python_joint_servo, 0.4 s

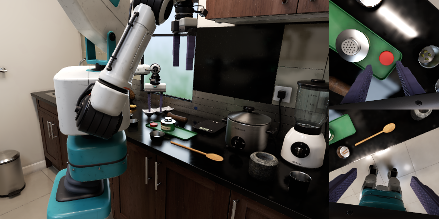R joints 154 -5 -119 59 -21 103 -126, 371 30 433, 0 0 -100, 0 -100 0, 128. L joints 101 85 -95 100 -88 95 -91, 390 495 111, 1 0 -100, -97 26 -1, 56. Torso joints 390. Base. Camera 45 -776 511, 29 91 -29, 95 -30 2
right.servo_j([2.683, -0.079, -2.081, 1.029, -0.368, 1.794, -2.203])
right.gripper.move(0.128)
left.servo_j([1.757, 1.489, -1.658, 1.737, -1.543, 1.660, -1.581])
left.gripper.move(0.056)
torso.move(0.390)
base.move(0.000, 0.000, 0.000)

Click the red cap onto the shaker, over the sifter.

right.servo_j([2.684, -0.080, -2.081, 1.030, -0.368, 1.794, -2.203])
left.servo_j([1.750, 1.493, -1.661, 1.730, -1.545, 1.660, -1.584])
